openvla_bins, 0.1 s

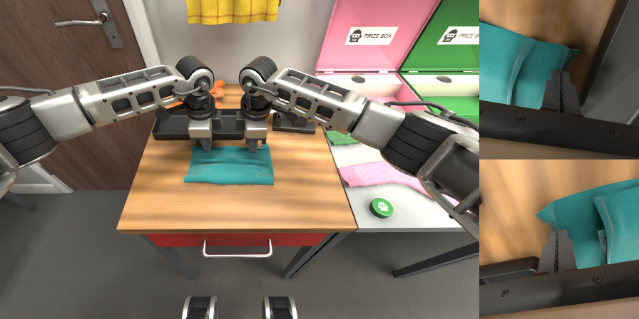R 36 -33 579, 0 62 79, 1 79 -62, 2. L -88 -35 580, 0 61 79, -1 -79 61, 2. Base. Head 0 52. Camera 1248, 0 -62 -79

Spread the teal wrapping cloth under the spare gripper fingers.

128 127 125 128 129 128 1 128 127 126 127 128 128 0 128 128 128 128 128
